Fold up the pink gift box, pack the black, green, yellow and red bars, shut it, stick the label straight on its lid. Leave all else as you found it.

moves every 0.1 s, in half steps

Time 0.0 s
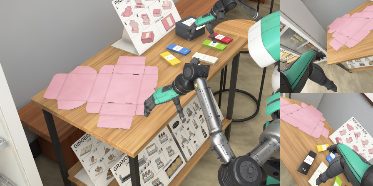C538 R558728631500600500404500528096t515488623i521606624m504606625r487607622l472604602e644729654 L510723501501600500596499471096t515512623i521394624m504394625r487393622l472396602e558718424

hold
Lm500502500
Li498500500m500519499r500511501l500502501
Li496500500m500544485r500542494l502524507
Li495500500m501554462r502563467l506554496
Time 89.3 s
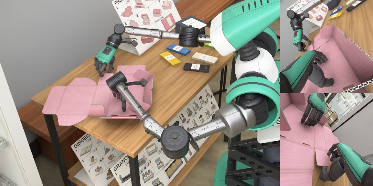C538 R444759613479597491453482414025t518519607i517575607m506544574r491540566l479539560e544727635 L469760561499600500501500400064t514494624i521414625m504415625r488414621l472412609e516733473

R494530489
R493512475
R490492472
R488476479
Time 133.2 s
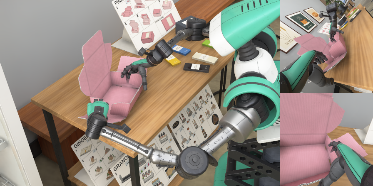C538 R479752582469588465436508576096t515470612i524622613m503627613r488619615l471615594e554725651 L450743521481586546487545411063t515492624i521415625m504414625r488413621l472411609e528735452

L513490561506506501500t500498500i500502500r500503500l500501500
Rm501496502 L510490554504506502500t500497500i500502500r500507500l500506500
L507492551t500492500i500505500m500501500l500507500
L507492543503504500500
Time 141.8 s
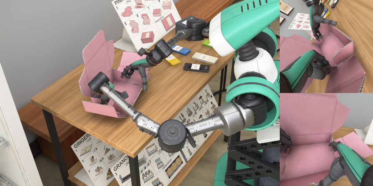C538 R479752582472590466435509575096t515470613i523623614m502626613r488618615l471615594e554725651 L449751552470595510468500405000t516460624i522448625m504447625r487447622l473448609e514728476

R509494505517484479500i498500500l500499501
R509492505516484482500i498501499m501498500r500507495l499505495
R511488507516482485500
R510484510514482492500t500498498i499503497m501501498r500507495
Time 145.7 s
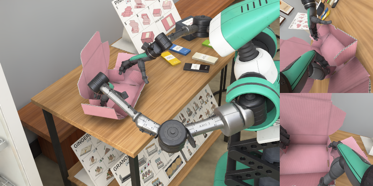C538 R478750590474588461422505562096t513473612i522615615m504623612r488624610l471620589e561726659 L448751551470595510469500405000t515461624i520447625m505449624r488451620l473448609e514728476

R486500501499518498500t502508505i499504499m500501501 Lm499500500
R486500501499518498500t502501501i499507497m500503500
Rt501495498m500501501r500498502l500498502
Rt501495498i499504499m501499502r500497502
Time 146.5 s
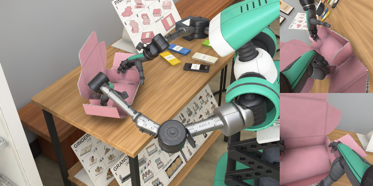C538 R475750590471588463429506570096t514474614i522619615m503626613r488620614l471617593e558726656 L448751551470595510469500405000t515460624i520447625m504448624r488450620l473448609e514728476

Rt501506503i499498501r499498502l500497502 L502510496507490505500t499488495i501510496m501500500
Rt501507503i499498501m501496502r500498502 L505516493512482511500t499490497i500508497m500499501
Rt501507503l500499501 L504522492509486518500t498492498i499507498
Rt500507503i499498501m501496501 L502528493506494521500t498493498i499506498
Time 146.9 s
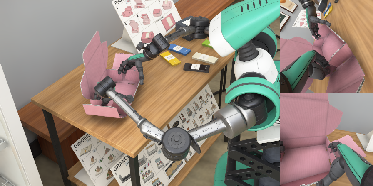C538 R475750590471588463429506570096t514479617i522615617m504622615r488616616l472613595e558726656 L449752551462592512477503403000t514460624i521447625m504447626r487448621l473448609e517731468

Rt500507503i499497502m501496502r500499501l500499501 L498534494505498522500t499494498
Rt500507503i499496502m500495502r500498501l500498501 L495534494505500522500t501495498e521514468
Rt500507503i500497502m500495503l500498501 L495524494503500513500t503495498
Rt500508503i500497502m500495503r500498501l500498501 Lm501502499
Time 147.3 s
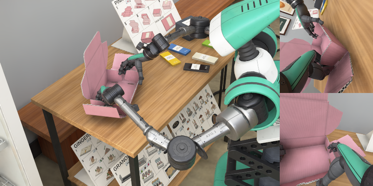C538 R475750590471588463429506570096t514485620i521610620m504618617r488614617l472611597e558726656 L449756550449585515477503403000t512462624i521448625m504447626r487448621l472448609e521734462

Rt502510503i500497502m500495503r500498501l500499501 Lt504494499i500503499
Rt502511503i499496502m500494503r500497502l500498502 Lm500501499l500501500
R499498498501500502500t502487495i500507497m500501500r500503498l500503498 Lt504491498i500504499m500501499
R499492498507500509500t501481494i500508497 L497508500t505483494i499508496m500503498r501503499
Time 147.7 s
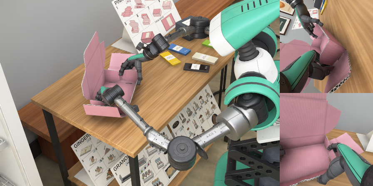C538 R475750590471588463429506570096t514494623i521607622m504612620r488612619l472610598e558726656 L448757550449585515477503403000t513463624i521448625m504448625r487448621l472448609e521734462

R500488497512500511500t501481492m500503499 Lt506474489i499513494m500506497r501504498l501502499
Rt500493497 L499508498
Rt500502500 L499508498i499514494
R500500500t500504502 L500500500500500500500
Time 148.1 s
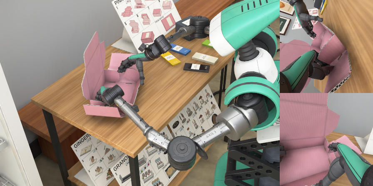C538 R475748590466588468429499570096t515474616i521615619m504616619r488616616l472613596e558725656 L448757550449585515477503403000t514461624i523449625m504448624r488449621l472449609e521734462

Rt499504502 Li497513494
Rt501503501 Lt505474489
Rt502503501
hold
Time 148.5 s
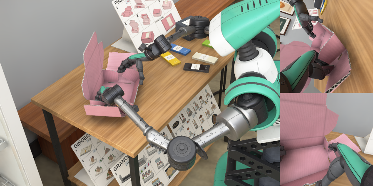C538 R475748590466588468429499570096t515479618i521615619m504616619r488616616l472613596e558725656 L448757550449585515477503403000t514461624i521448625m504449624r488449621l472449609e521734462

Li499515493
R499494498506500508500 L500504500
R500486497515500516500 L500508500
R499486498515500516500t501500500
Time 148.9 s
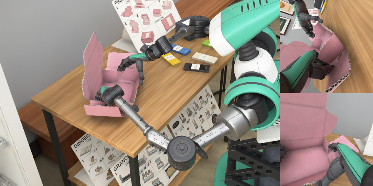C538 R475747590463588471429494570096t515479618i521615619m504616619r488616616l472613596e558725656 L448757550449585515477503403000t514461624i522448625m504449624r488449621l473449609e521734462

R494490499509502508500
R491494502505502503500
R488496502504500502500
R488496502502500503500
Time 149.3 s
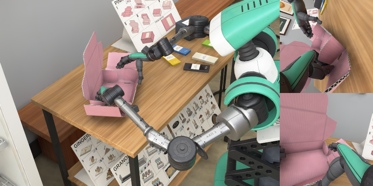C538 R474745590457587477430484570096t515478618i521615619m504616619r488616616l472613596e557724655 L448757550449585515477504403000t514461624i522448625m504449624r488449621l473449609e521734462

R488494502502500503500 Lt506475489r501504498
R491496502502500503500
hold
hold
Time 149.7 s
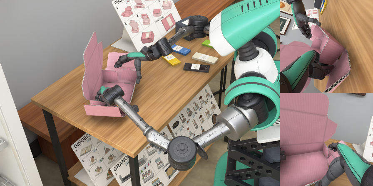C538 R472744591456587478430482569096t516478618i521615619m504616619r488616616l472613596e556724654 L448757550449585515477503403000t514461624i522448625m504449624r488449620l473449609e521734462

hold
hold
Rt499500500
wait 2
L500510500t508471486i498517492r500505497
L500512500t508469485i497518491m501506497
L500514500i499518491
R497502500 L499516498
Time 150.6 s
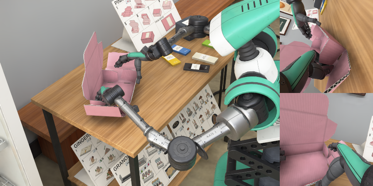C538 R472744591456587478430482569096t515478617i521615619m504616619r488616616l472613596e557724654 L448757550449584515477504403000t514460624i521448625m504449624r487450620l472449609e521735462

L500518497
L499520498
hold
hold
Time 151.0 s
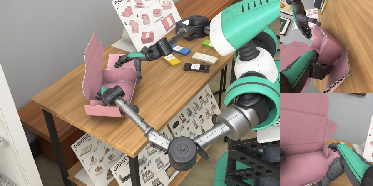C538 R472744591456587478430482569096t515478617i521615619m504616619r488616616l472613596e556724654 L448757550448584516477504403000t514460624i520448625m504449624r487450620l472449609e521735462

L499520498
Rt500499500
hold
Rt501500500
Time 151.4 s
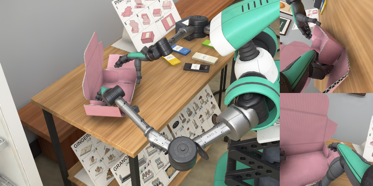C538 R472744591456587478430482569096t514477617i521615619m504616619r488616616l472613596e556724654 L448757550448584516477504403000t514460624i520448625m504449624r487450620l472449609e521735462

hold
R497500493
R495502471500498500500 L499520498
R490502449500496500500e473494470
